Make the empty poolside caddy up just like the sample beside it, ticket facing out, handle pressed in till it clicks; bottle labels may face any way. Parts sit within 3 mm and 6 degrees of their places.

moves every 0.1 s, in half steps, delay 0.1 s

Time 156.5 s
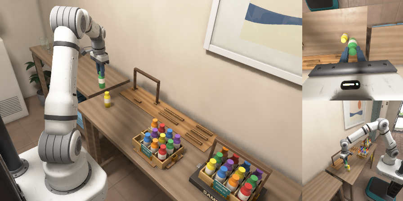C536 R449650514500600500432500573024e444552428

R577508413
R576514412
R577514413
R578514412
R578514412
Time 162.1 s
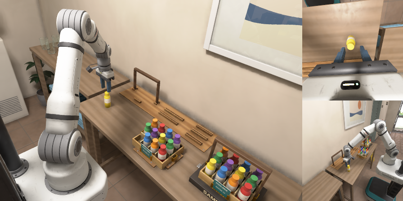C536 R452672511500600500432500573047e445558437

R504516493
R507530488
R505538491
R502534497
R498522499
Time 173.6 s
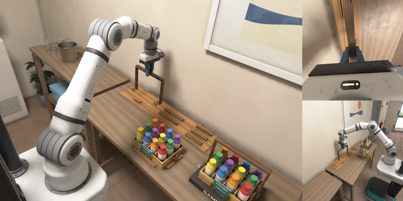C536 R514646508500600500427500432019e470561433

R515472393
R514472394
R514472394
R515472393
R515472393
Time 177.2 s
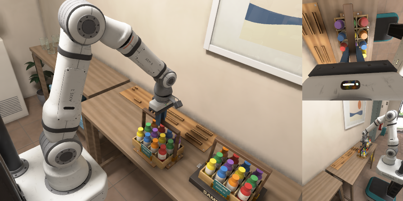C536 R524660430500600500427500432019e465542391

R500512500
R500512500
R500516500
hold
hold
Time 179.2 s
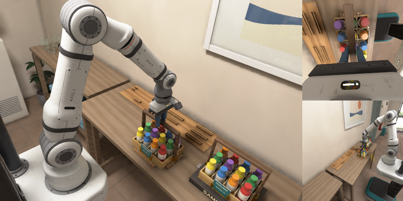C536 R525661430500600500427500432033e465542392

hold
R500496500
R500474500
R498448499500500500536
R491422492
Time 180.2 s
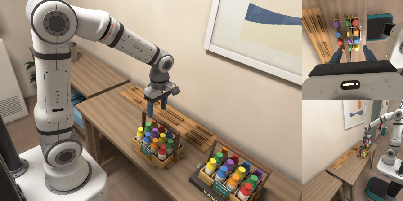C536 R514638420500600500427501432080e443537378

R479494480
hold
hold
hold
hold
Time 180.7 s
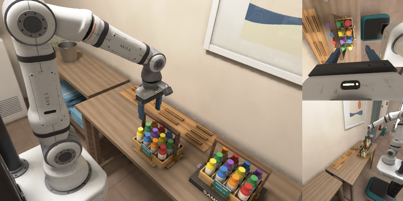C536 R512637418500600500427500432080e440537376

hold
hold
hold
hold
hold
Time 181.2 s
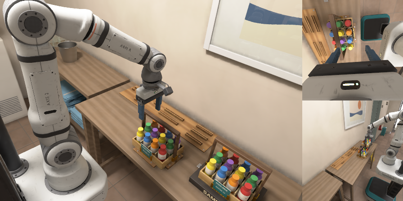C536 R512637418500600500427500432080e440537376

hold
hold
hold
hold
hold
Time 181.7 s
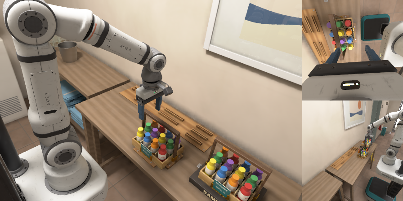C536 R512637418500600500427500432080e440537376

done
